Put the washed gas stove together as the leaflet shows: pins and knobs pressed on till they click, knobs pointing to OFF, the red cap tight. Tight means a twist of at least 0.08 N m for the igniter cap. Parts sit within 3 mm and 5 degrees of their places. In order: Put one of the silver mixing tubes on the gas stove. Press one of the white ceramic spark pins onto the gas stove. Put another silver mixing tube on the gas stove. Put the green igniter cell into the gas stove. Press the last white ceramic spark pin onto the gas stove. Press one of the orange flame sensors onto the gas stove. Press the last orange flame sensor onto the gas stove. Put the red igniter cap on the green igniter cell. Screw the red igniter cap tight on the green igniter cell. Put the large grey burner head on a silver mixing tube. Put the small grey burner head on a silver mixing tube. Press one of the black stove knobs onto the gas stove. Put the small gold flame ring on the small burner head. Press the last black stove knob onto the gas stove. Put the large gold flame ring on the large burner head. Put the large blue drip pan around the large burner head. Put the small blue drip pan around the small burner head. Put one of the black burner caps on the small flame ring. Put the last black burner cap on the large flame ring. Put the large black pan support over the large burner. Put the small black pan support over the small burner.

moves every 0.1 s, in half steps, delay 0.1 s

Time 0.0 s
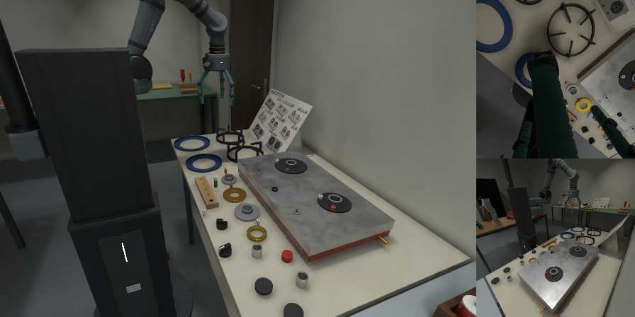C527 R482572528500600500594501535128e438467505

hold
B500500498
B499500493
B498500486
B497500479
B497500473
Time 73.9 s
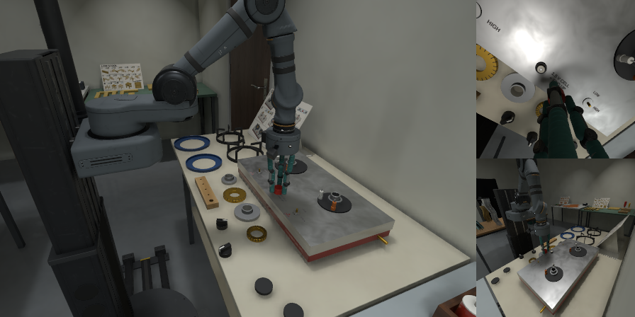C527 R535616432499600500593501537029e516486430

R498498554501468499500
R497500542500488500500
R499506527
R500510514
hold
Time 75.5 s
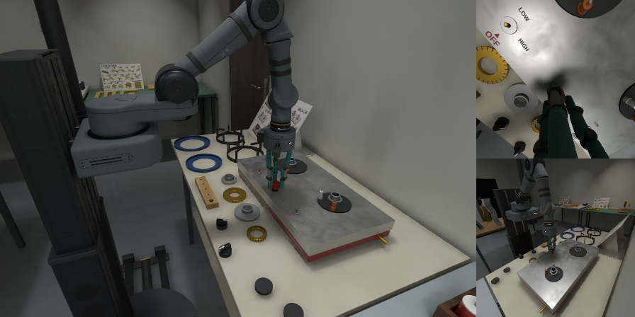C527 R535620442499600500586500550029e518490437

R500508500
hold
hold
R500502500501546501500
R500502500501592501500
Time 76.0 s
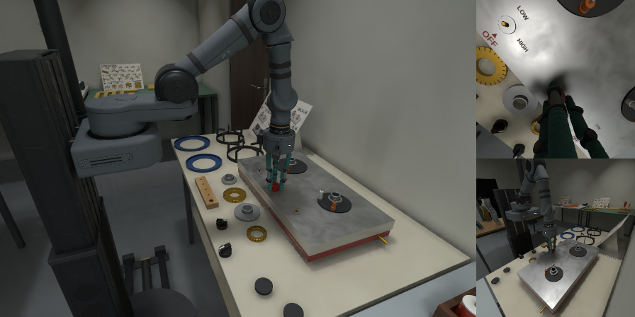C527 R535621442500600500588500547029e519491438

R500502500501608501500
R500502500501610501500
R500502500501610501500
R500500500501610501500
R500500500501612501500
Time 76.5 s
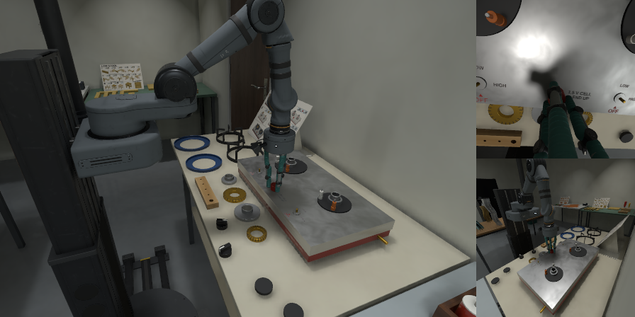C527 R535622442500600500587500451029e518491439

R501500499503610500500
R501500499501610501500
R501500499501610501500
R501500499501610499500
R501500499501610499500
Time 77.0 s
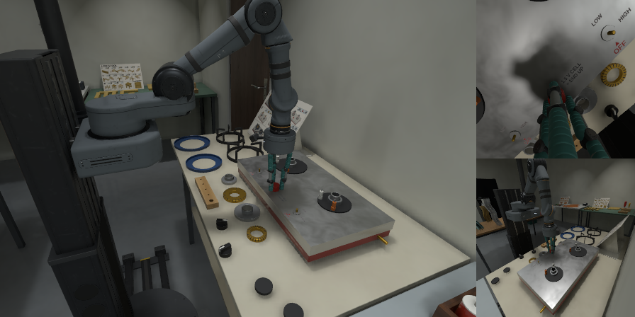C527 R535622442499600500513500401029e517492440

R501500499503610500500
R501500499501608499500
R501500499500610500500
R501500499501610499500
R501500499501610499500
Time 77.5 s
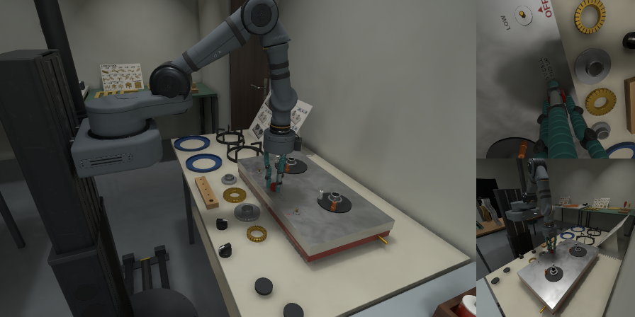C527 R535622442499600500416499445029e515492441

R501498499500608500500
R501498499500608500500
R501498499500610500500
R501498499500610500500
R501498499500604500510
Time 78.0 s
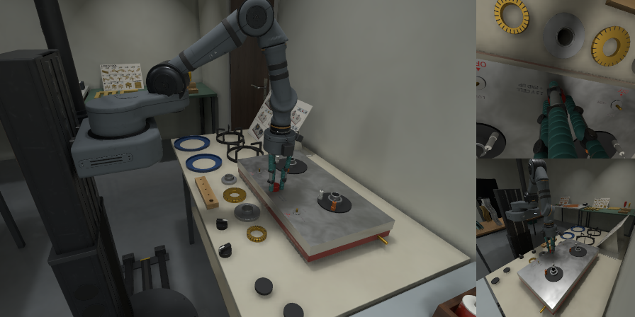C527 R535622442499600500409499542029e513493442

R501498499499564499500
R501498499499522499500
hold
R500500500500492500500
R500500500500454500500
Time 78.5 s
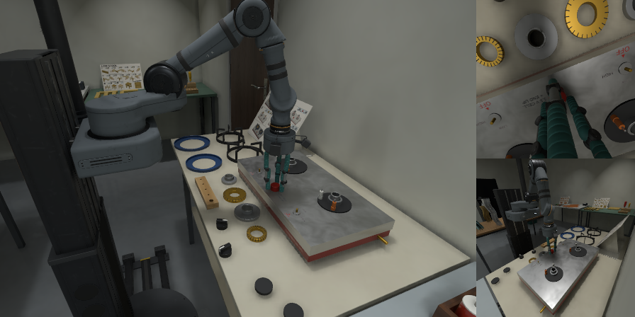C527 R535622442500600500432500574039e511493442

R500500500500414500500
R500502500500394500500
R500502500500390500500
R499500501500390500500
R499498501500390500500
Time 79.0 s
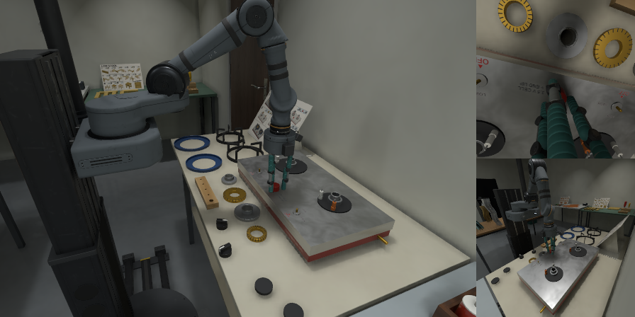C527 R535622442500600500400500510039e513493441

R500500500500390500500
R500500500500390500500
R501500499500390500500
R500500500501392501500
R500500500501392501500
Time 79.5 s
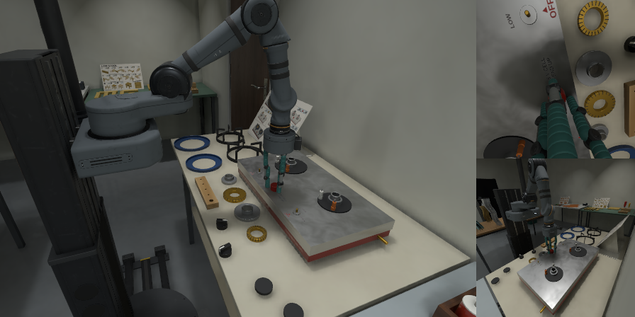C527 R535622442500600500441500420039e516492441

R500500500500390500500
R500500500500390500500
R499500501500390500500
R500500500500392500500
R500502500500392500500
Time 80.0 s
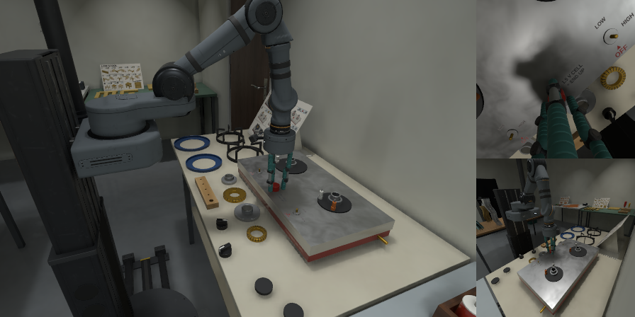C527 R535622442500600500547500412039e518491439

R500500500500390500500
R500500500501390501500
R500500500501390501500
R500500500500398500500
R500500500500436500500
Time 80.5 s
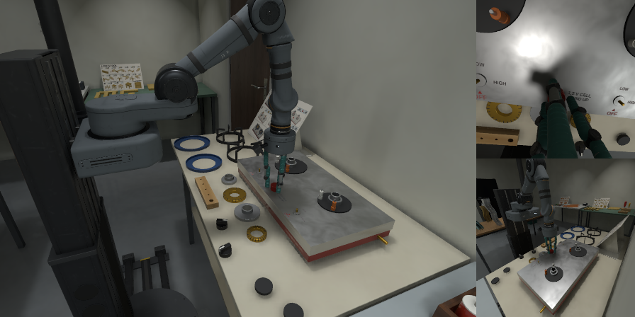C527 R535622442499600500599501484039e519491438

R499500501500476500500
hold
R500500500500502500485
hold
hold
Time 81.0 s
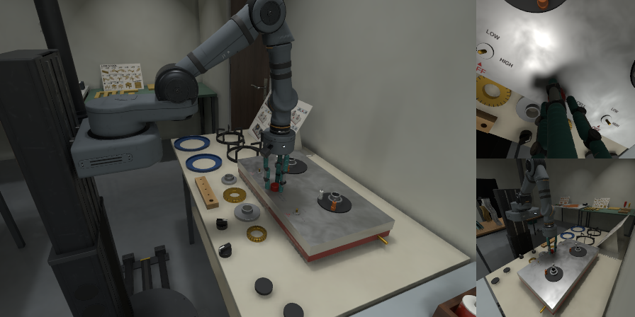C527 R535622442499600500599501513037e519491438

hold
hold
hold
R500500500500506500492
R500500500500544500500
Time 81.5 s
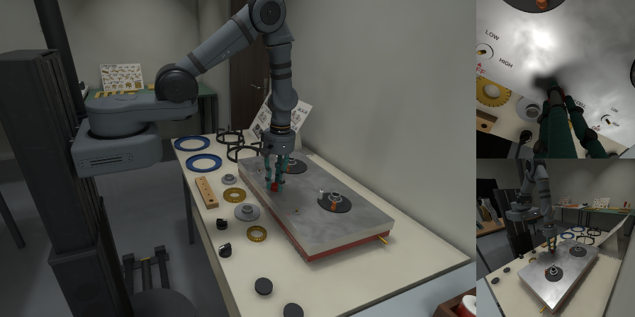C527 R535622442499600500599501512029e519491438

R500500500500586500500
R500500500500608500500
R500500500500610500504
R500500500500610500500
R501500499500610500500
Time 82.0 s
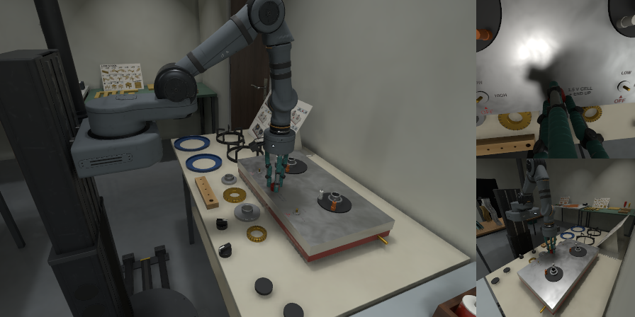C527 R535622442500600500575500434029e518491439

R501500499500610500500
R501500499500610500500
R501500499500608500500
R501498499500608500500
R501498499500610500500
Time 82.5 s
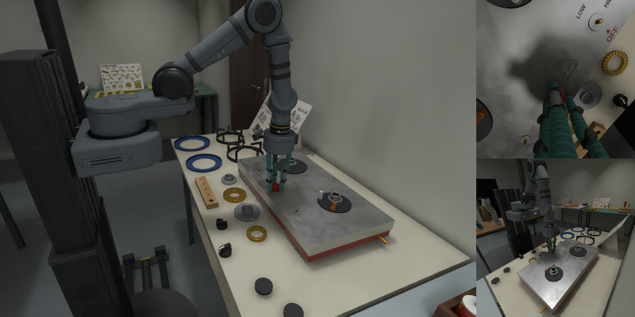C527 R535622442499600500483500401029e517492440

R501498499500610500500
R501498499500610500500
R501498499500610500500
R501498499500610500500
R501498499500610500500
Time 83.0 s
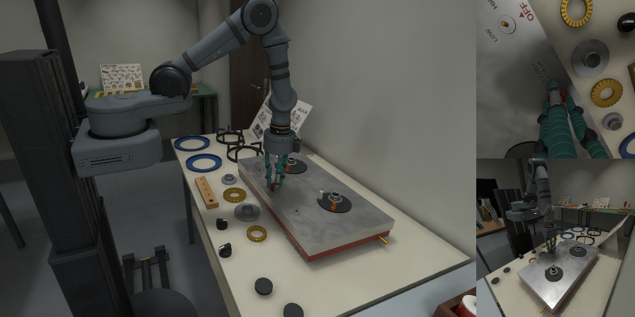C527 R535622442499600500412499453029e515492441

R501498499500610500500
R501498499500610500500
R501498499500610500500
R501498499500604500500
R501498499500564500500e484502504
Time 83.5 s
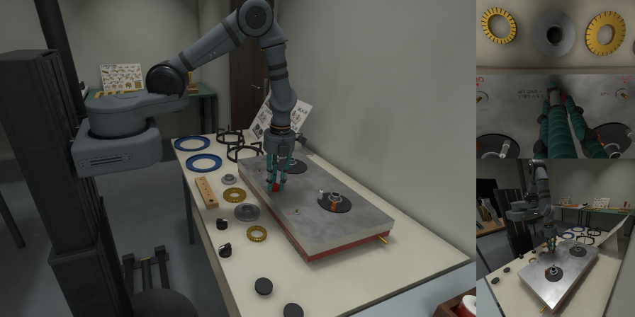C527 R535622442499600501420499560029e512494442

R501496499500522500500
hold
hold
R501496499500500500510
hold
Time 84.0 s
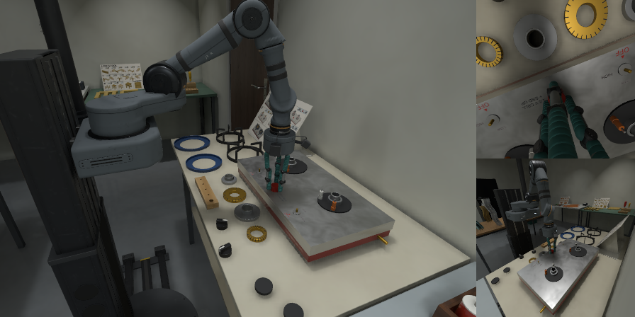C527 R535622442499600501433499574029e511494442

hold
hold
R499502501500476500500
R499502501500434500500
R499500499500404500500
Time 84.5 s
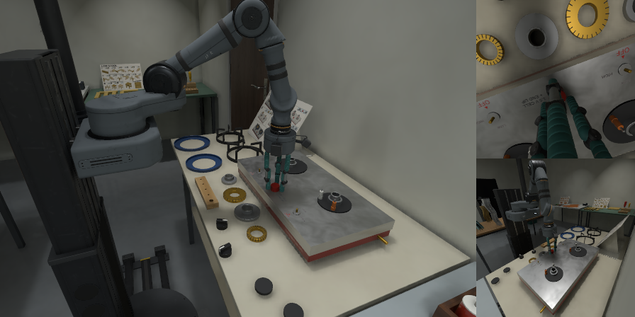C527 R535622442499600501424499565039e511494442

R500500500500394500500
R500500500500394500500
R500500500500394500500
R500500500500394500500
R500500500500394500500
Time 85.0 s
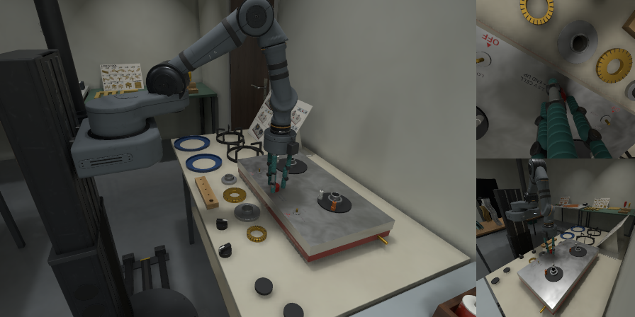C527 R535622442499600500404499472039e514493441

R500500500501394499500
R500500500501394499500
R500500500500396500500
R500500500500394500500
R499500501500394500500
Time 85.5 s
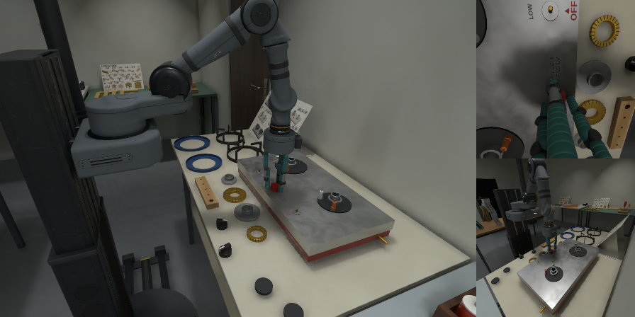C527 R535622442500600500461500408039e516492441

R500500500500394500500
R500500500500394500500
R500502500501394501500
R500500500500394500500
R500500500500394500500
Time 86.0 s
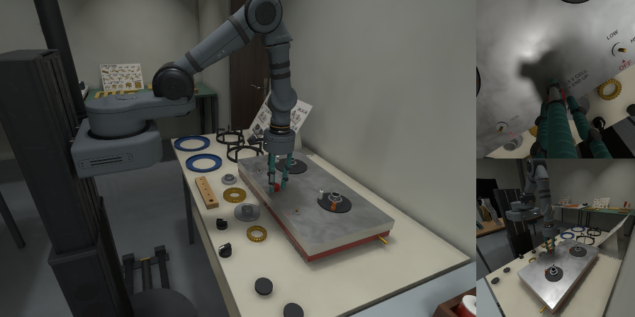C527 R535622442500600500564501423039e518491439

R499500501500394500500
R500500500500396500500
R500500500500418500500
R500500500500460500500
R500500500500490500500
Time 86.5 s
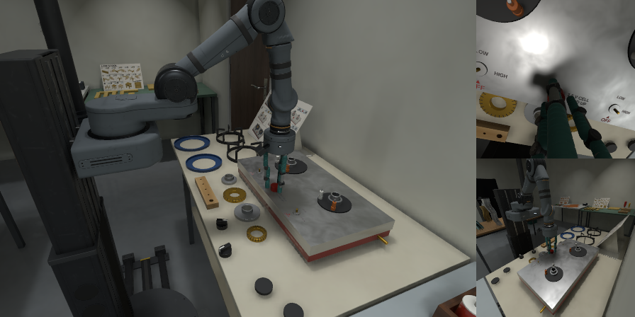C527 R535622442500600500600500495040e518491438

hold
R500500500500502500484
hold
R500500500500500500500
hold
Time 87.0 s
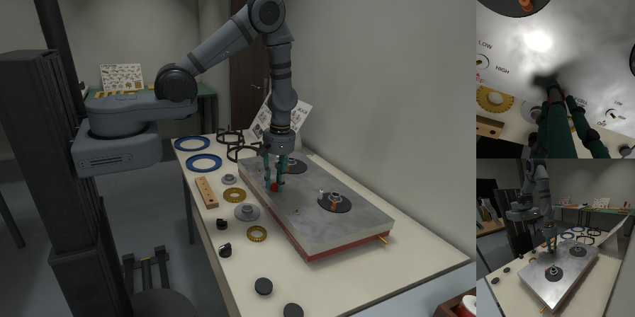C527 R535622442500600500600500499030e519491438

hold
hold
R500500500500524500492
R500500500500568500500
R500500500500598500500
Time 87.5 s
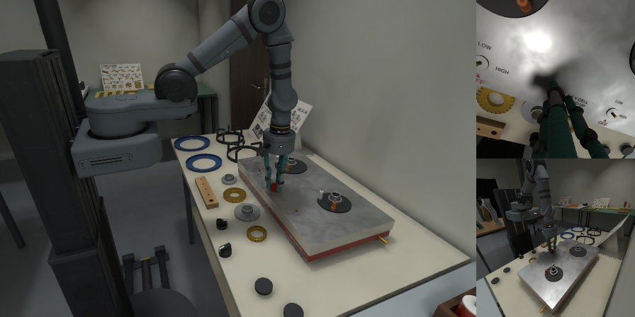C527 R535622442500600500600500493030e518491438

R500500500500608500500
R500500500501610501500
R500500500501608501500
R501500499500608500500
R501500499500610500500
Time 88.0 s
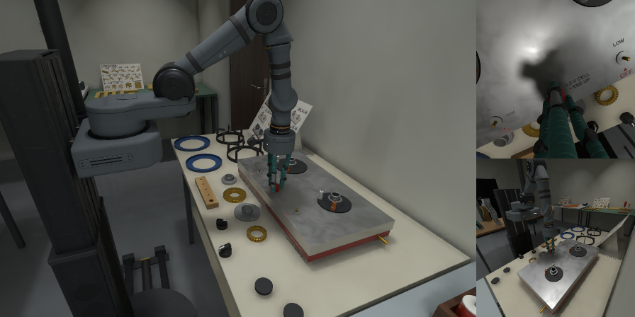C527 R535622442499600500541500409029e517492440

R501498499500610500500
R501498499500608500500
R501498499500608500500
R501498499500608500500
R501498499500610500500
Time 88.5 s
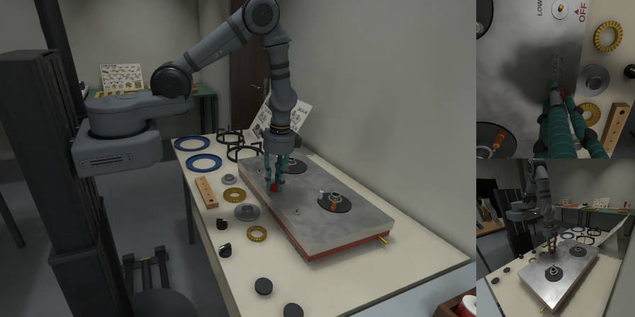C527 R535622442499600500444500417029e515492441

R501498499500610500500
R501498499500610500500
R501498499500608500500
R501498499500590500500
R501498499500562500500
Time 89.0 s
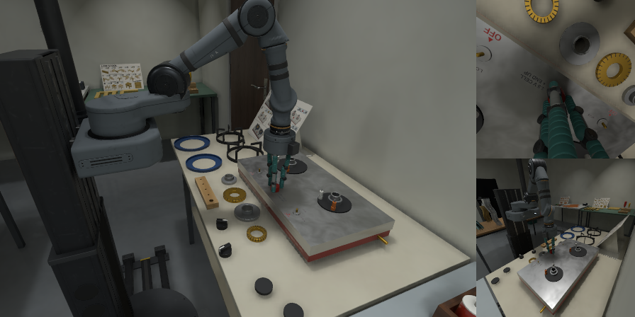C527 R535622442499600501400499503029e513493441

R501498499500538500500
R501498499500530500500
R501498499500530500500
R501498499500530500500
R501498499500530500500
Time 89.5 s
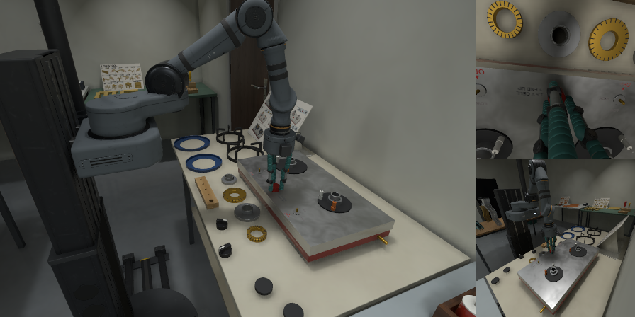C527 R535622442499600501408499539029e512493442

R501498499499528501500
R501498499499528501500
R501498499500530500500
R501498499500530500500
R501496499500530500500
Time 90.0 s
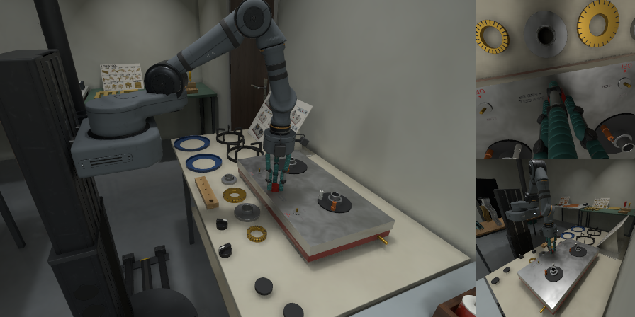C527 R535622442500600501422499563029e512494442

R501496499500526500500
R501496499499516501500
R500500500500500500500
hold
hold
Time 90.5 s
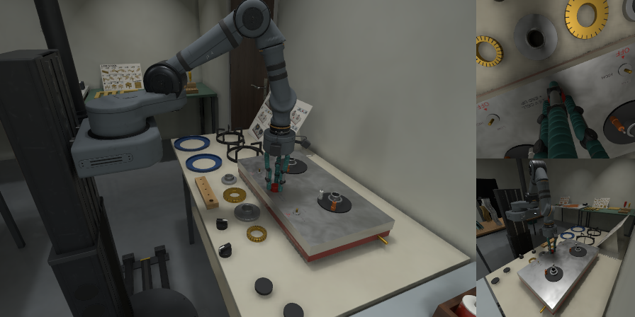C527 R535622442500600501432499573029e511494442

hold
hold
R500500500500498500510
hold
hold
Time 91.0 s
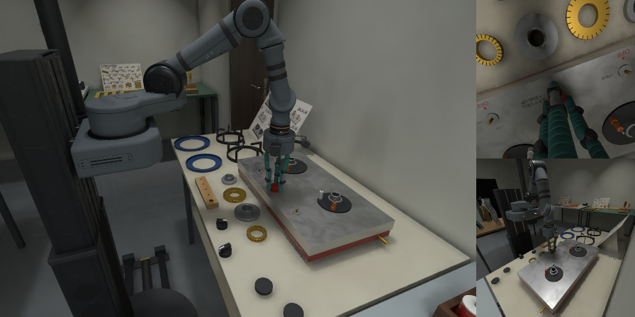C527 R535622442500600500431500572035e511494442

hold
hold
hold
R499486499
R499470499500500500514
R491452497500496500500
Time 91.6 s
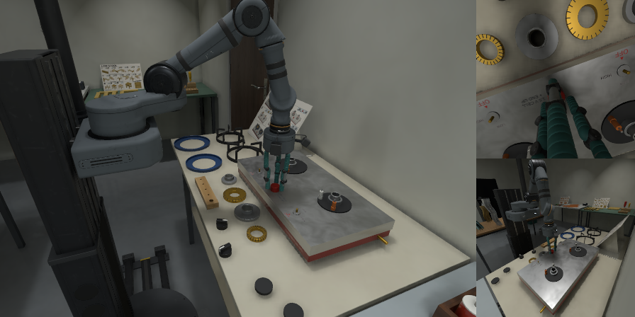C527 R535619442500600501431500572040e510491442

R479442493500486500500
R453454482500466500500
R429476472499444501500
R419504468499426501500
R423528469499416501500
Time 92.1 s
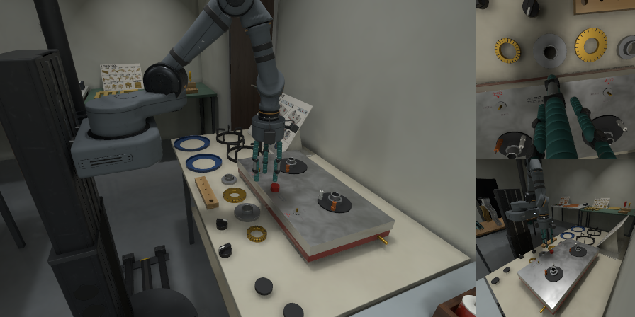C527 R521610437500600500408500540053e501481439

R442554476499410501500
R462574485499408501500
R479578493500410503500
R487568496499416501500
R491550497500426500500
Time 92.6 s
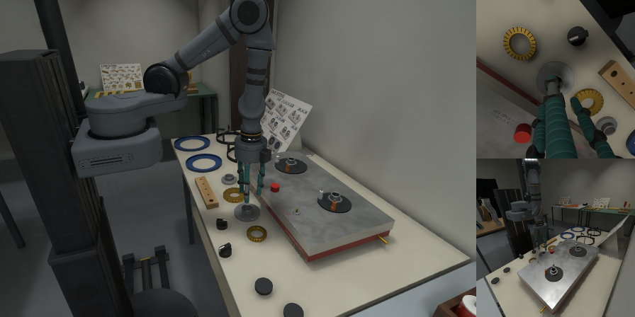C527 R511626433499600500406499467053e510491434

R494534497500438500500
R499518499500464500500
hold
hold
Re462500502
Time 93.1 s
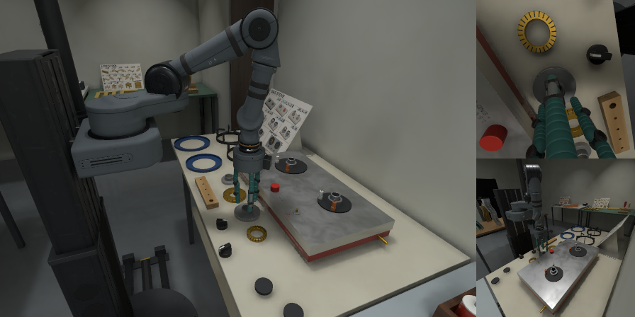C527 R510633433499600500424499434054e516500433

R500500500500500500500
Re462498502
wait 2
R501512499
R503524500
R503528500
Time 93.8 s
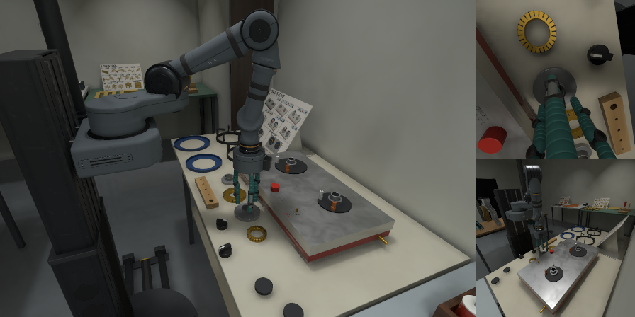C527 R511635433499600500424499435054e518502433

R501524501
R499516501
R500506500
hold
R500500500
R500500500500500500460
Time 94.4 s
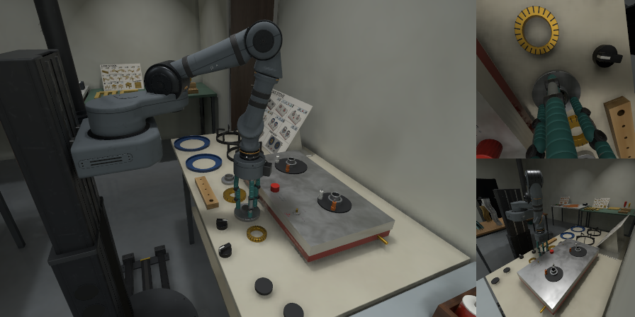C527 R511639433499600500424499435054e519506432

R500500500500500500460
R500500500500500500460
R500500500500500500460
R500500500500500500460
hold
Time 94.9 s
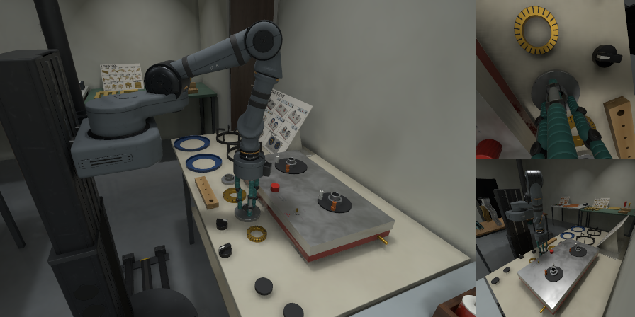C527 R511639433499600500424499435039e519506432

hold
hold
hold
hold
R501484501
R503466503
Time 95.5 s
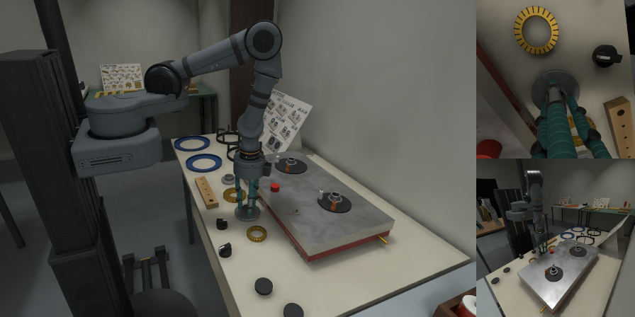C527 R511638433499600500424499435038e519505433

R504442507500500497500
R507422510e463422517
R511408517
R523408525
R539430544501498501500
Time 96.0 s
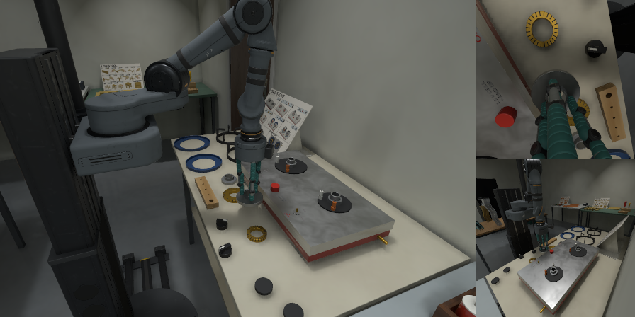C527 R513619436501600500424500435038e507484438

R554450562500496500500
R563468576500494500500
R567476580500494500500
R567482580501494499500
R567484577503494497500
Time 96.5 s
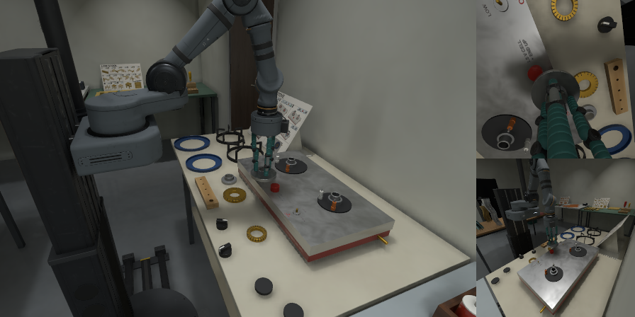C527 R529608453499600499427499432038e503482451

R567488577503494497500
R568490579501494499500
R568494579501494499500
R567496577503494497500
R561500572503496497500
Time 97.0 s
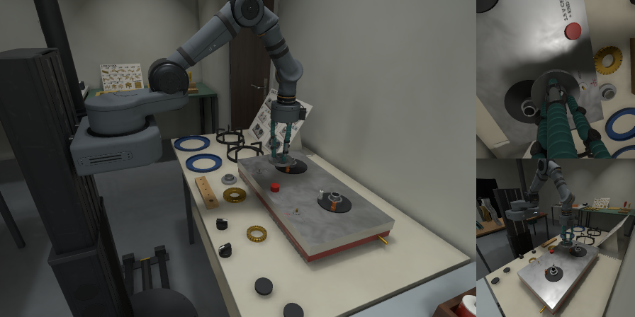C527 R545606472499600499431499428038e508489460

R554504562
R537512542
R523516522
R511510508
R504502501
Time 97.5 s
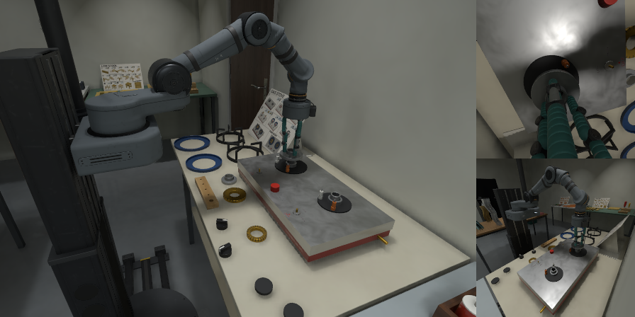C527 R557609486500600500432499427038e513501467

hold
hold
R500504500499500501500
R499512499
R500514500
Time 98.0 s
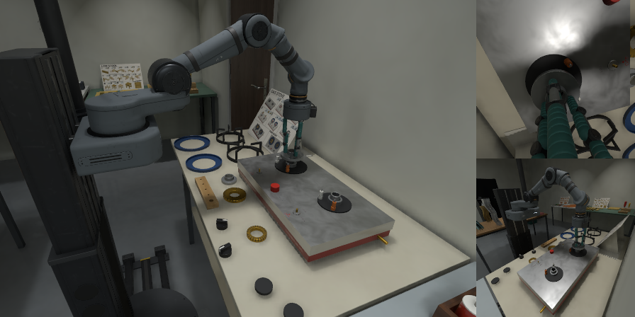C527 R558610486500600500432500427038e514502467

R499514501
R499512501
R500512500
R501512499
R501512499
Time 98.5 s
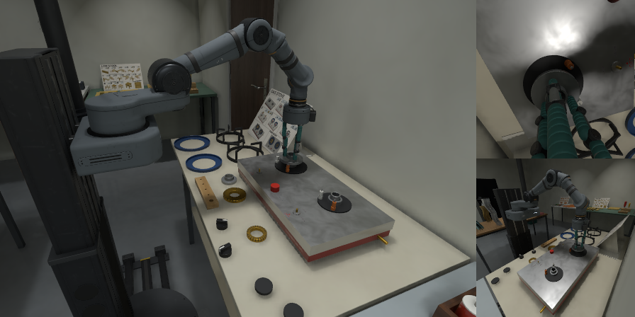C527 R557614486499600499432499427038e515505467

R500510500
hold
hold
R499502499500500500510
hold
